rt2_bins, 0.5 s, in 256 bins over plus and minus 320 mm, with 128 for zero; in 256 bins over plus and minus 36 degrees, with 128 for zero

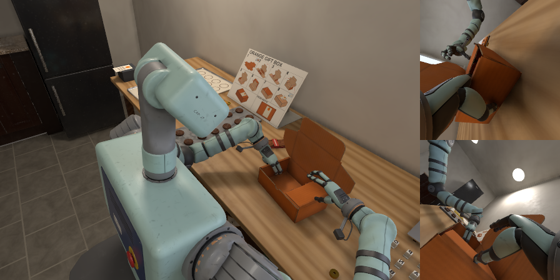R 500 -89 115, 14 73 -67, 11 66 74, 66, tips 13 10 107, 17 88 105, 3 90 105. L 536 107 20, 32 -20 -93, 11 98 -17, 3, tips 11 -34 101, 17 -49 103, 4 -50 104. Base. Camera -104 -369 757, 45 66 -61, 82 -57 0

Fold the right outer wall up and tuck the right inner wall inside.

0 128 128 128 128 128 128 0 129 121 127 128 128 128 128 128 128 128 128 128 128 128 128 253 128 128 128 128 128 128 128 128 128 128 128 128
